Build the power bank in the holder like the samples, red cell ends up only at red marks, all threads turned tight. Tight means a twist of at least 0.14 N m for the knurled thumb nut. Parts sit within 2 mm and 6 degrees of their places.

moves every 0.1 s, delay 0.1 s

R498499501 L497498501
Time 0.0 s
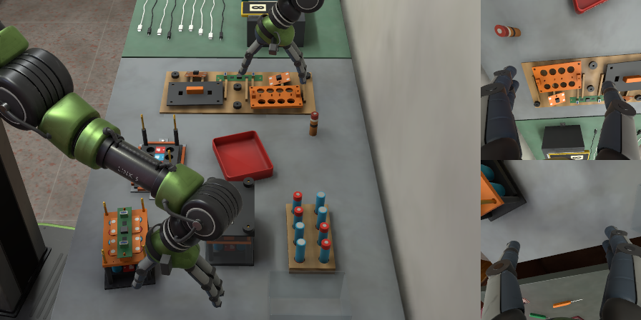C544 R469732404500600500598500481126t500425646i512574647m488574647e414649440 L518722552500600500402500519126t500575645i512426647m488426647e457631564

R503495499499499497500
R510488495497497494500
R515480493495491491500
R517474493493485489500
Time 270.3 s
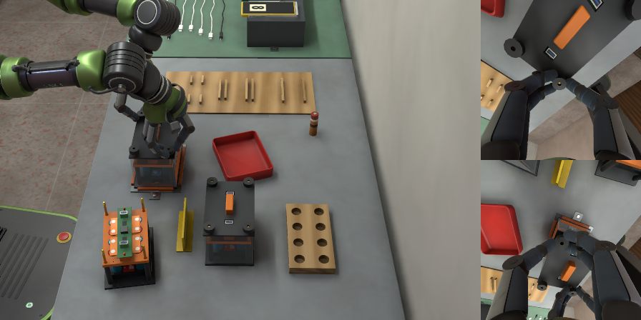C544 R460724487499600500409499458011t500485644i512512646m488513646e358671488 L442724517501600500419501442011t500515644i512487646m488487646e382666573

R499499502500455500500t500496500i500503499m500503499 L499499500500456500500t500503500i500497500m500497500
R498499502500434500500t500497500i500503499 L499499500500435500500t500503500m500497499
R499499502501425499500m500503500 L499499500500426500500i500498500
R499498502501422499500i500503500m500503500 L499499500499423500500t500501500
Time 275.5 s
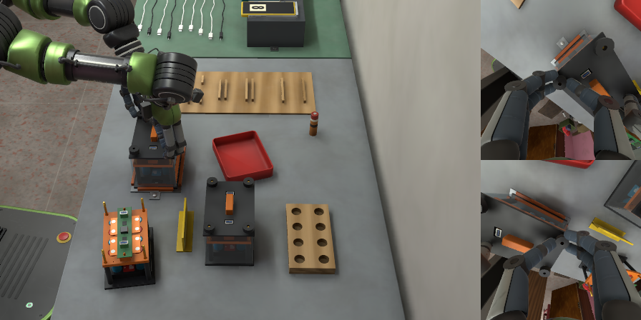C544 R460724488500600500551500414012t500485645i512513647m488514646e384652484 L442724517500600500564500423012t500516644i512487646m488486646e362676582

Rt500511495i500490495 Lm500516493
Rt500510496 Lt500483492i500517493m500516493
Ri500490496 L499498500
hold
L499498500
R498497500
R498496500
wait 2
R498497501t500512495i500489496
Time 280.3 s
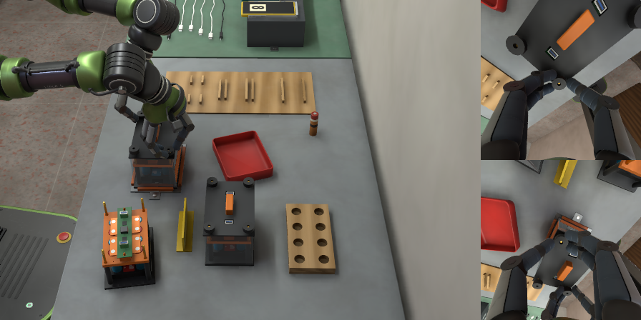C544 R460723487499600499418499443017t500481644i512515646m488515646e360671487 L442724517501600501429501429017t500518645i512484646m488483646e380667574

R499498502501421499500t500501501i500498501m500498501 L499498500499422500500t500496500i500504500m500504500
R499498502502421499500t500508502 L499498500499422500500t500493500i500504500m500504500
R499498502502423500500 L499498500499424499500
R498497501502433500500t500498501i500496501m500496501 L500499499498434499500t500501500i500505500m500505500
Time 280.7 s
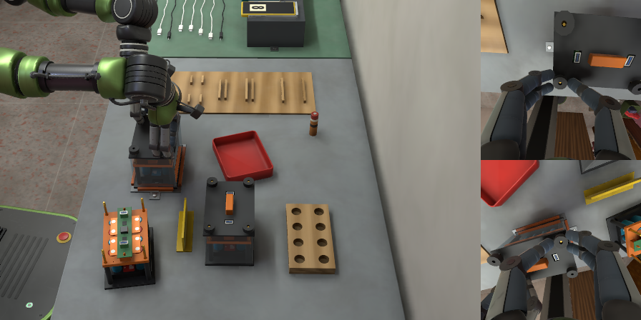C544 R460723487500600498487498401017t500481645i512515646m488515646e372663484 L442724517499600502505502400017t500518645i512483647m488483646e368674581

R498498501501450501500t500503498i500496499m500497499 L500499500498451498500i500505500
R498498501501489501500t500511494i500491496m500491496 L500499500499490499500m500504500
R499499502500529501500t500518491i500488494m500489494 L498499499499529500500t500491497i500505498m500504498
R500498501500558500500t500515493i500490495m500490495 L498499499500557500500t500483493i500510495m500510495
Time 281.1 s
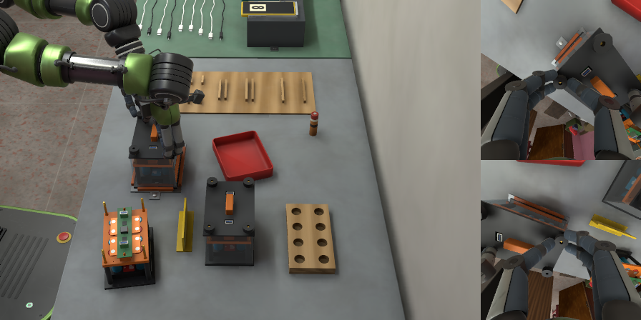C544 R460723487500600500543500410012t500484645i512513647m488513646e382654483 L442724517499600501558501418015t500518645i512487647m488486647e362676582

R500498501500572500500i500489496m500489496 L498499499499571500500t500477490i500516492m500515493
R500497500501577499500t500514494i500489496m500489496 L498498499498576500500t500485494i500511495m500509496
R500497500501578499500t500517493i500488495m500487495 L498498500498578501500t500484493i500512495m500509496
R500497500501579499500t500518491i500487494m500486494 L498498500498579501500t500483492i500513494m500511495
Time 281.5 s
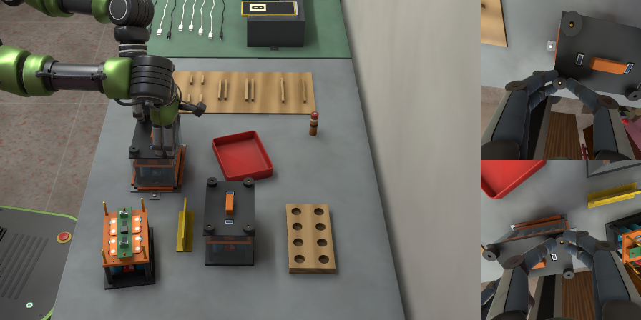C544 R460724488499600499477499403010t500485644i512512646m488512646e370664484 L442724517500600502495502400009t500515644i512488646m488488645e369673580

R500497500501577498500t500514494i500490496m500489496 L498497500498577501500t500486494i500511495m500509496
R500497500500567498500t500505498i500497499m500497499 L498497500498567501500t500495499i500504499m500503499
R500497500500549497500t500499500i500501500m500501500 L498497500499549501500t500501500i500499500m500499500
R499497501500510498500t500498500i500502500m500502500 L498497500500511501500t500503500i500498500m500498500
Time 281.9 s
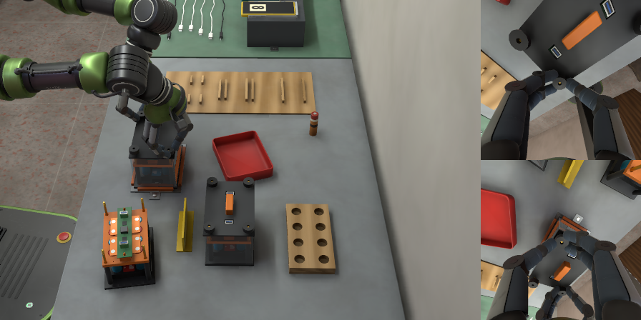C544 R460723487498600500413498451010t500485644i512512646m488513646e359671488 L442724517501600501423501436010t500515644i512487646m488488645e381666574

R499498501500472499500t500497500i500503500m500503500 L499498499500472500500t500504500i500497500m500497500
R498498501500443500500t500497500i500503500m500503500 L500499499500443500500t500504500i500497500m500497500
R499499502500429499500t500497500 L500499500500429500500t500501500
R499499502501423499500t500498500 L499499500500424500500i500498500m500499499
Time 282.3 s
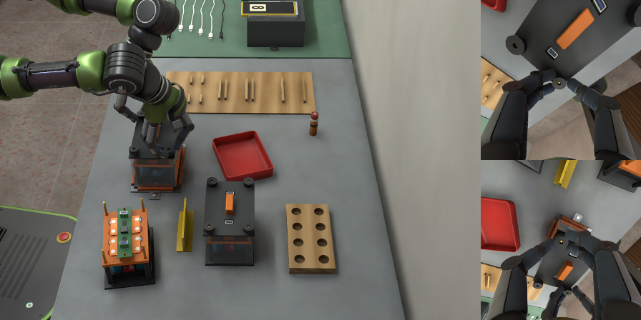C544 R460723487499600499417499444017t500481644i512515646m488516646e360671487 L442724517500600501429501430018t500519644i512484646m488484646e380667574

R499498502501421499500t500497501i500496500m500497500 L499499500499422500500t500498501i500504500m500503500
R499498502502421499500m500496500 L499499500499422499500t500498501m500503501
R499498501502423500500 L499498500498424499500t500497501
R498497501502433500500i500499500m500499500 L500498500498434499500t500501500i500499500m500504500
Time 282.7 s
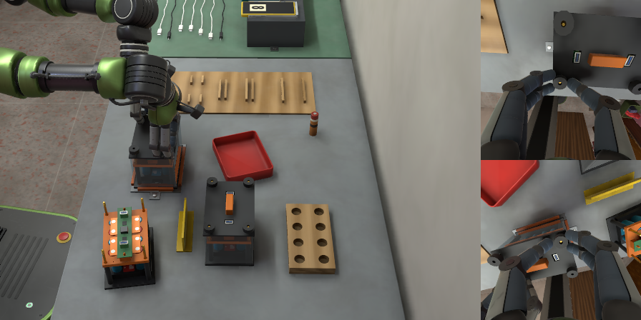C544 R460723487500600498487498401019t500478645i512514646m488515646e372663484 L442724517499600502505502400016t500518645i512484647m488484646e369674580

R498497502501446501500t500505499i500497499m500497499 L500498499498447498500t500497499i500503499m500502499
R497497502501466501500t500514495i500491496m500491496 L500499499499466498500t500488495i500509497m500508497
R498498502t500521491i500485493m500486494 L499499499499482499500t500481492i500515494m500513494
Rt500519492i500484493m500485494 Lt500486494i500513495m500512495
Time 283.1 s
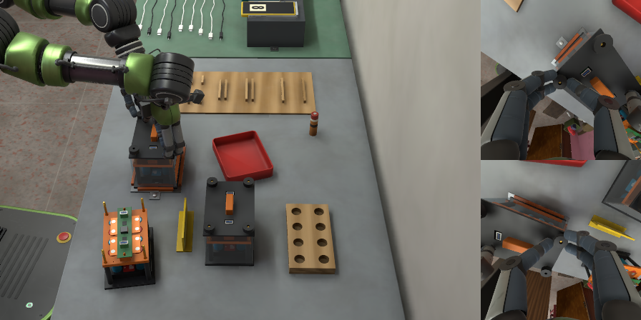C544 R460723487500600500549500413014t500482644i512513646m488513646e383653483 L442724517499600501562501422012t500516645i512486646m488486646e362676582

R498498501500497500500t500516493i500483493m500485494 Lt500487494i500513495m500513495
Lt500487494
Rm500485493 Lt500485493i500515494m500514494
L499498500t500483492i500517493m500515493
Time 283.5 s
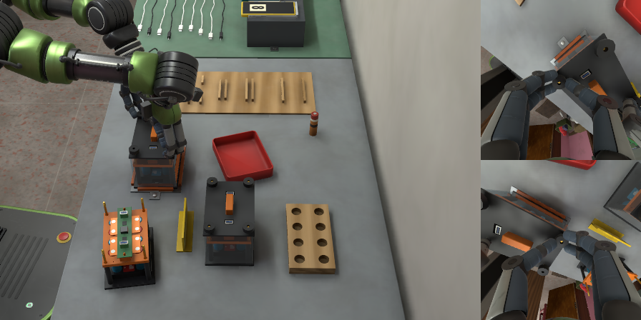C544 R459723488500600500554500416009t500485643i512512646m488512646e384652484 L442724517500600500567500426010t500514644i512487646m488487646e361676582

R499498501500504500500 L499498500500504500500
R499499501500524500500 L498498500500523500500
R499499501500547500500 L498498500500546500500
R499499501500565499500 L498498500500564500500
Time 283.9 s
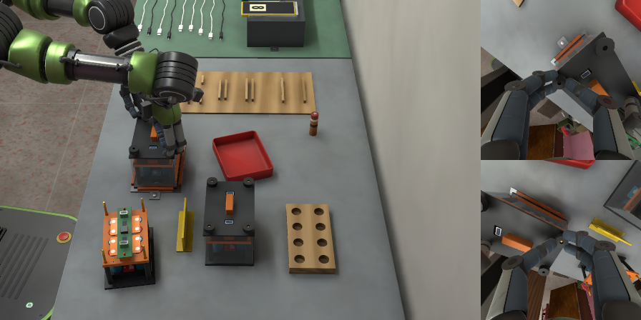C544 R460723488500600500549500413009t500485643i512511646m488512646e383653483 L442724517499600500563501422009t500514644i512487646m488487645e362676582

R499499501500574499500 L498498500499574500500
R500499501500578499500 L498498500498577500500
R500499500501579500500 L498498500498579501500
R500499500501579499500 L498498501498579501500
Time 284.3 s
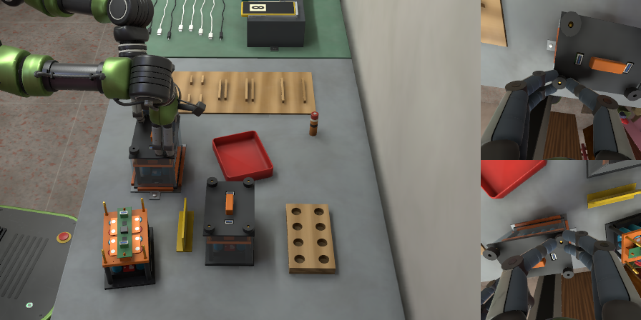C544 R460723487500600499478499403009t500485643i512511646m488511645e370664484 L442724517500600502495502400009t500514644i512487646m488488645e369673580

R500498500501577499500t500511496i500488495m500488495 L498498501498577501500t500487494i500512495m500510496
R500498500500567498500t500504499i500496499m500496499 L498498501499567501500t500495499i500504499m500504499
R500498501500549498500t500499500i500501500m500501500 L498498501499549501500t500501500i500499500m500499500
R500499501500510498500t500498500i500502500m500502500 L499498500500511501500t500502500i500498500m500498500
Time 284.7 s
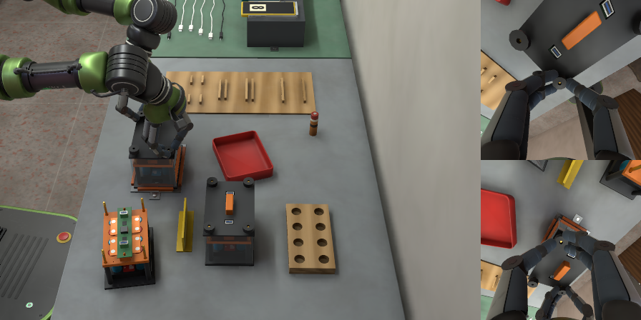C544 R460723487498600500413498451010t500484643i512511646m488512646e359671488 L442724517501600500423501436010t500515644i512487646m488488646e381666574

R499499501500472499500t500497500i500503500m500503500 L499498499500472501500t500503500i500497500m500497500
R499499502500443500500 L500499499500443500500t500503500i500497500m500497500
R499499502500429500500 L499499500500429500500t500503500i500497500
R499498502501423499500m500501499 L499499500499424500500m500498499
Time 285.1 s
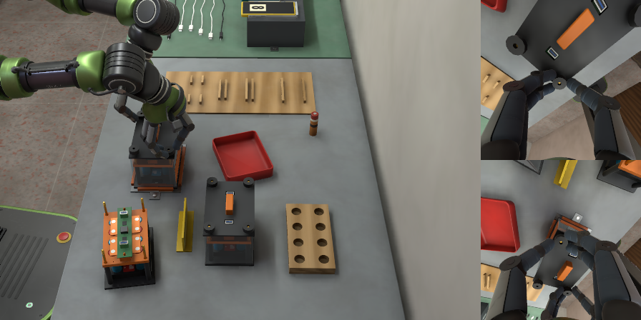C544 R460723487499600499418499443016t500481643i512514646m488515646e359671487 L442724517500600501429501430017t500518645i512484646m488484646e380667574

R499498502502421499500t500496502i500496500m500497500 L499499500499422500500t500498501i500504500m500503500
R499497502502421500500 L499498500499422500500
R499497502502423500500m500497501 L499498500499424499500t500497501
R498497502502433500500t500499500i500499499m500501500 L500498500498434499500t500501500i500501500m500504501
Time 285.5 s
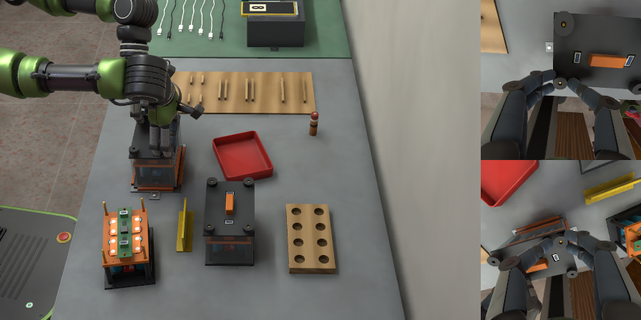C544 R460724487500600498477498403018t500479644i512514647m488515646e372663484 L442724517499600502494502400018t500519645i512484647m488484646e369674580

R498498502502450501500t500509497i500493497m500496498 L500499499498451498500t500499500m500500501
R498498502501489501500t500517493i500488494m500490495 L499499499498489499500t500491497i500506498m500505498
R499498502500528500500t500521491i500483492m500485493 L498499499499528499500t500483493i500513495m500512495
R499498502500558500500t500516493m500486494 L497499500500557500500t500482492i500515494m500514494
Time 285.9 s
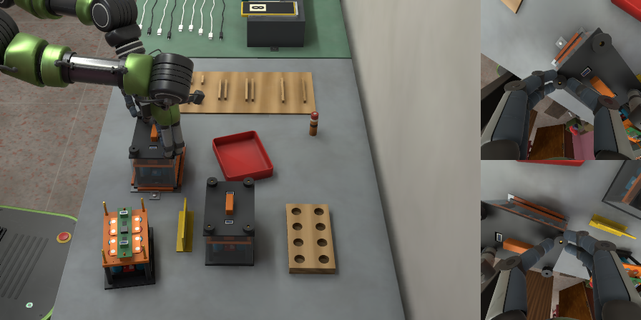C544 R460723487500600500543500410012t500483643i512512646m488512645e382654483 L442724517499600501557501418014t500517645i512486647m488485647e362676582

R499498501500572500500i500484493m500486494 L497498500500571500500t500486494i500512495m500511496
R499498501501577499500 L498498500499576500500
R500498501501578499500 L498498500498578501500t500484493i500513495m500511495
R500498501501579499500 L498498500498579501500t500482492i500515494m500513495
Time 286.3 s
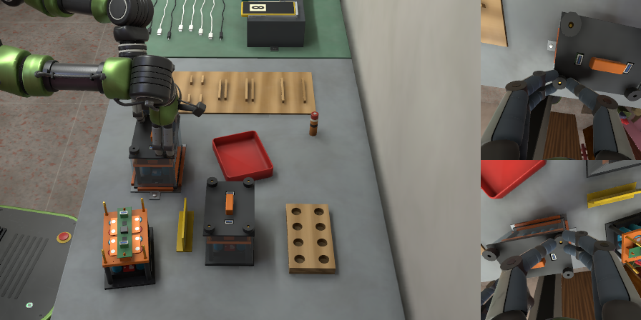C544 R460723487499600499488499401009t500484642i512511645m488511645e370664484 L442724517500600502506502400010t500515644i512488646m488488646e369673580

R500498500501577499500t500511496i500488495m500490496 L498498501498577501500t500486494i500512496m500510496
R500498500501567498500t500504499i500496499m500496499 L498498501499567502500t500495498i500504499m500504499
R501498501500549498500t500499500i500501500m500501500 L498497501499550502500t500501500i500499500m500499500
R500498501500510498500t500498500i500502500m500502500 L498498500500511502500t500502500i500498500m500498500
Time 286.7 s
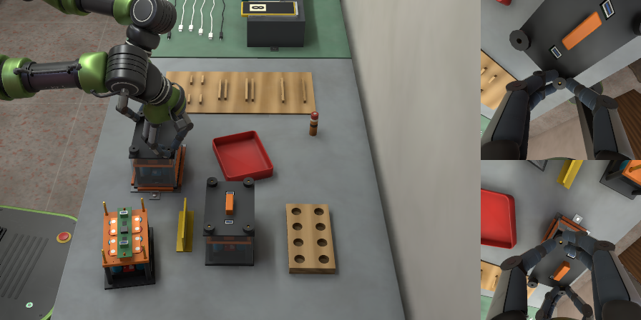C544 R460723487498600500413499451010t500484643i512511646m488511645e359671488 L442724517501600501423501436010t500515645i512488646m488487646e380666574

R500498501500472499500t500498499i500502499m500502499 L499498500500472501500t500503500i500497500m500497500
R499499501500443500500t500498500 L499499500500443500500t500504500i500496500m500496500
R499498502500429500500 L499499500500429500500t500505501i500494500m500494500
R499498503501422499500 L499499500499424500500i500494500
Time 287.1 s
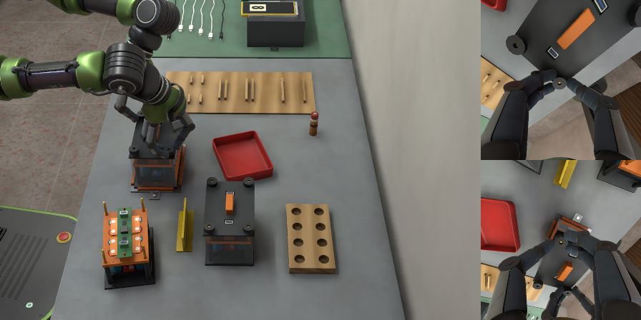C544 R460723487499600500413499451015t500482642i512513646m488514645e359671487 L442724517500600501423501436016t500517645i512485647m488484647e380667574

R498498503502421499500t500494503i500499502m500500502 L500498500499422500500t500497501i500505500m500505500
R498498502502421500500i500498502m500499502 L499498500499422499500i500505500m500505500
R498498501502423500500i500497501 L499499499499424499500t500495500
R498497502502433501500t500499500i500499499m500501500 L499499499498434498500t500499500i500505500m500505500
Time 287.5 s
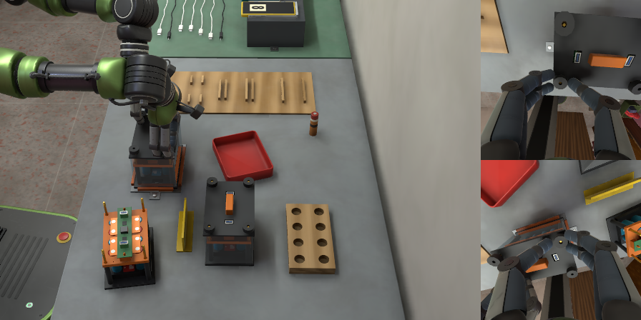C544 R460723487500600498487498401020t500477645i512514647m488514646e371663484 L442724518499600502505502400018t500519646i512484647m488484647e369674581

R498497502502450501500t500509498i500493497m500495498 L500499499498451498500t500494497i500504498m500504498
R499498503501489501500t500518494i500488494m500489495 L500499500498490499500t500486494i500510496m500510496
R499498502500528500500t500522491i500483492m500485493 L498499499499528500500t500479490i500515493m500515493
R499499502500558500500t500516493 L498498500500557500500t500483492i500513494m500513494
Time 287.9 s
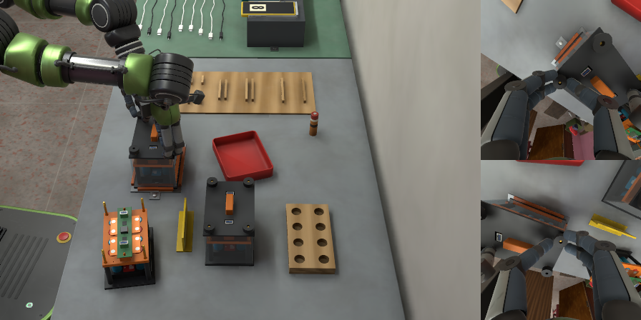C544 R460723487500600500543500410013t500482644i512512646m488512646e382654483 L442724517500600501558501418011t500515645i512487646m488487646e362676582

R499498501500572499500t500513495i500485494m500487495 L497498499500571500500i500514495m500513495
R499498501501577499500t500509498i500488496m500490497 L498498500499576500500
R500498501501578499500t500511496i500487495m500489496 L498498500498579501500t500481491i500515493m500514494
R500498501501579499500t500514495i500485494m500487495 L498498500498579501500i500516493
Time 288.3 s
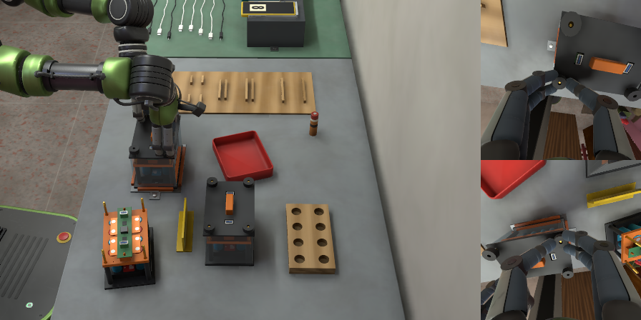C544 R460723487500600499488499401009t500484643i512510646m488510645e370664484 L442724517500600502506502400009t500514644i512487646m488488645e369673580

R500499501501577499500t500512495i500489495m500490496 L498498500498577501500t500486494i500512495m500511496
R501498501501567498500t500504499i500496499m500497499 L498497501498567502500t500495498i500504499m500504499
R501498501501549498500t500499500i500501500m500501500 L498497500499549502500t500501500i500499500m500499500
R500499501500510498500t500498500i500502500m500502500 L499498500499511501500t500502500i500498500m500498500
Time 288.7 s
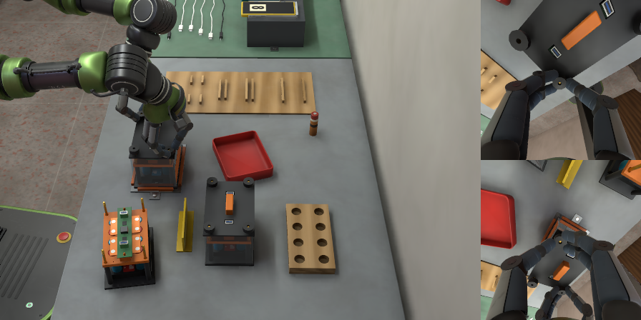C544 R460723487498600500413498451010t500483644i512510646m488510646e359671488 L442724517501600501423501436010t500515644i512487646m488488646e381666574

R500499501500471499500t500496500i500503499m500503499 L499498499500472500500t500503500i500497500m500497500
R499499501500443500500i500503499m500502499 L499499500500443500500t500504500i500497500m500496500
R499499502500429499500t500497500m500502500 L499499500500429500500i500497500
R499498502501423499500m500502500 L499499500499424500500t500501500
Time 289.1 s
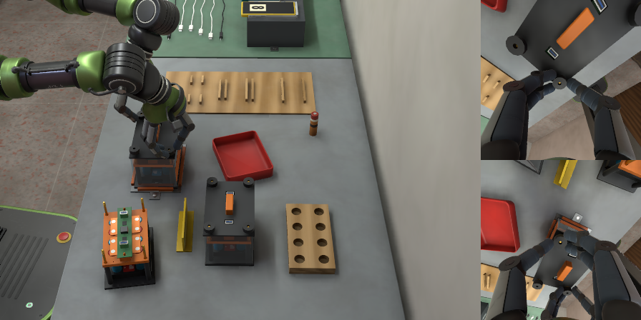C544 R460723487499600499417499444017t500480644i512513646m488514645e360671487 L442724517501600501429501430017t500518644i512484646m488484646e380667574

R499498502502421499500t500501502i500497501m500499502 L500498500499422500500t500498501i500504500m500504500
R499497502502421500500t500508502i500497501m500498501 L499498500499422499500
R498498502502423500500m500497501 L499498500498424499500t500497501
R498497502502433500500t500502499i500497499m500497499 L499499499498434499500t500501500i500504500m500504500
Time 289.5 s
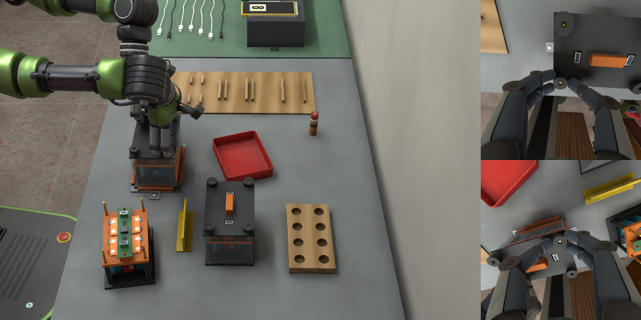C544 R460723487500600498487498401017t500480645i512513647m488514647e372663484 L442724517499600502505502400016t500519645i512485646m488485646e369674580

R497498502501446501500t500509495i500490496m500491497 L500499499498447498500t500492497i500505498m500505498
R497498502501465501500t500516491i500483492m500486494 L500499499499466499500t500484493i500510495m500510495
R498498502t500514493i500485493m500489495 L499498499499482499500t500479490i500515493m500515493
Rt500514494i500484493m500489495 L499498499m500515493
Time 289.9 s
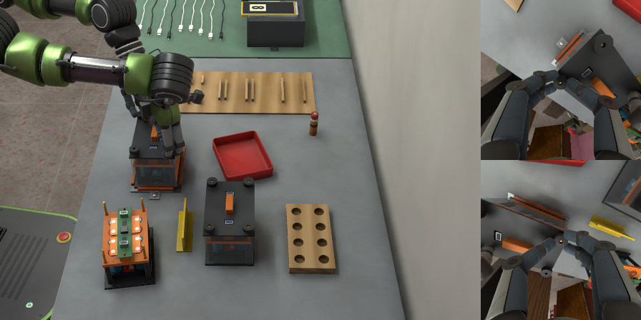C544 R460723487500600500549500413011t500484644i512513647m488511646e383653483 L442724517499600501562501422011t500516644i512488646m488487646e362676582

R498497501t500515493i500482492m500487494 Lt500482492i500516493m500517493
hold
hold
R499498501500524500500 L498498500500524500500t500483492
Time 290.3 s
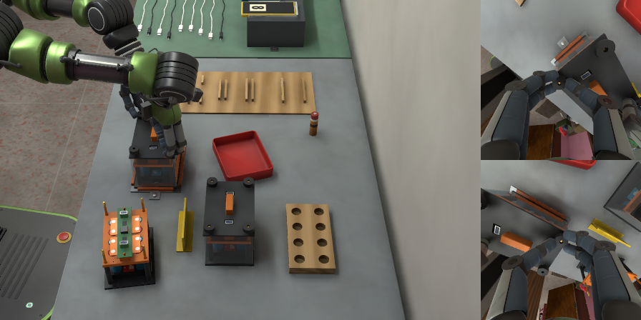C544 R459723487500600500555500416010t500485643i512512646m488510646e384652484 L442724517500600500567500426009t500514644i512488646m488487646e361676582

R500498501500548500500 L498498500500547500500
R500498501500567499500 L498498500500566500500
R499497501500575499500 L498498500499574500500
R499497501501578499500 L498498500498578500500
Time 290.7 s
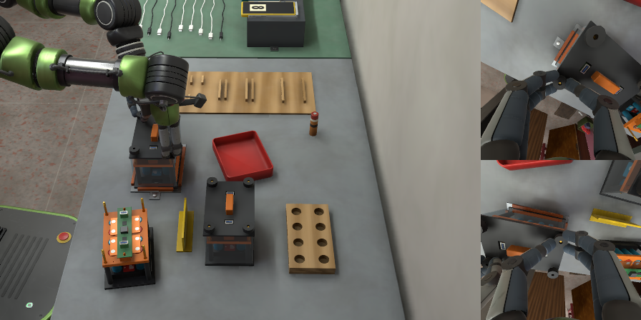C544 R460724487500600499519499402010t500484643i512511646m488510645e378658483 L442724517499600502536502407009t500515644i512489645m488488645e364675582

R500497501501579499500 L498498500498579501500
R500498500501579499500 L498498500498579501500
R500497500501577499500t500512495i500488495m500491496 L498497500498577502500t500486494i500511495m500511495
R501497500501567498500t500504499i500496499m500497499 L497497501499567502500t500495499i500504499m500504499
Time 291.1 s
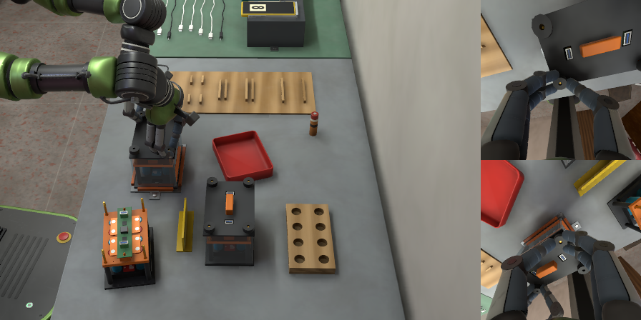C544 R460724487499600499448498415010t500484644i512511646m488510645e363668486 L442724517501600502464502407009t500515644i512489645m488488645e375670577

R501497500501549498500t500499500i500501500m500501500 L497497501499550502500t500501500i500499500m500499500
R500497501500510498500t500498500i500502500m500502500 L498498500499511501500t500502500i500498500m500498500
R499498501500472499500t500497500i500503500m500503500 L498498500500472501500t500503500i500497500m500497500
R498499501500443500500t500497500i500502499m500502499 L499499500500443500500t500503499i500498499m500497499
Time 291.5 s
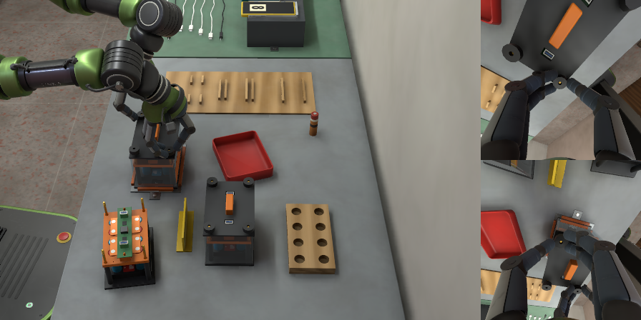C544 R460723487499600500406499466013t500482644i512513647m488512646e357672489 L442724517500600500413500450012t500516645i512487646m488487646e383664572

R499499502500429500500 L499499500500429500500t500503500
R499499502501423499500 L499499500499424500500t500499500i500498500
R499498502502421499500t500497502i500497501m500498501 L499498500499422500500t500499502i500498501m500502501
R499498502502420499500i500497501 L500498500499421499500t500493501i500498501
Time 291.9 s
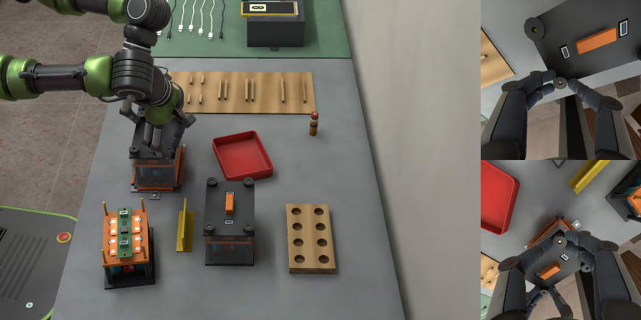C544 R460723487499600498447498415018t500479644i512515646m488514645e365668485 L442724517500600502462502407018t500520644i512484645m488484645e374671578

R498497502502423500500t500497501 L500498499499423499500t500497501i500498501
R498497502502433500500t500503499i500498499 L500499499498434498500t500501500m500504500
R498497502501450501500t500511497i500493497m500495498 L500499500498451498500t500497499i500502500m500501500
R499498503501489501500t500518494i500487494m500489495 L500499500498490499500t500489495i500508497m500507497
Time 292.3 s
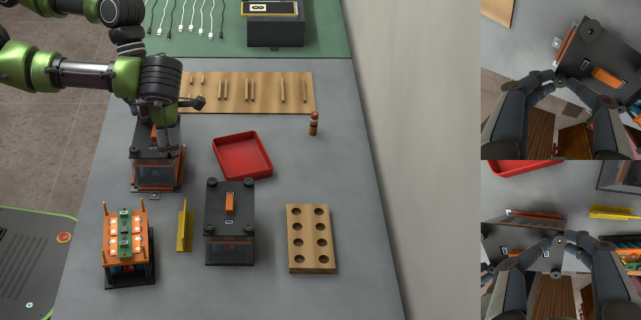C544 R459723487501600499527499404019t500477645i512513647m488512646e378657483 L442724517499600502543502410016t500517646i512482647m488486646e364675582

R499498503500528501500t500520491i500483492m500485493 L498499500499528500500t500481492i500514495m500512495
R499499502500558500500t500511496i500488495m500491496 L498499500500557500500t500488495i500509497m500509496
R499498501500572500500i500487495m500490496 L498498500499571500500t500488495m500509496
R499498501501577499500t500511496 L498498500499577500500t500486494i500509497m500510496
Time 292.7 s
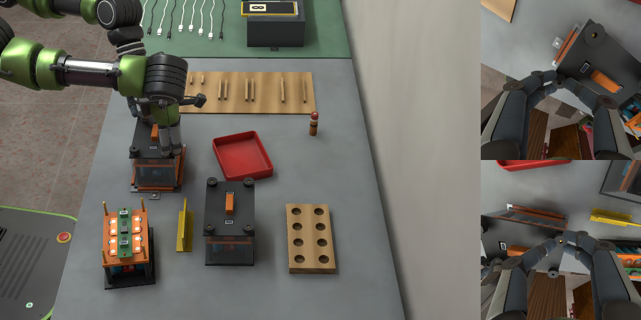C544 R460723487500600499527499404009t500484643i512511646m488510645e377658483 L442724517499600501543501410011t500514644i512486646m488487646e365675582

R500499501501578499500t500514495i500485494m500488495 L498498500498579500500t500484493i500511496m500511496
R500499501501579499500t500516493i500485493m500487494 L498498500498580501500t500482492i500513495m500513495
R501499500501577499500t500513495i500488495m500490496 L498497501498578502500t500485494i500510496m500511496
R501499500501567498500t500504499i500496499m500497499 L498497501498568502500t500495498i500503499m500504499
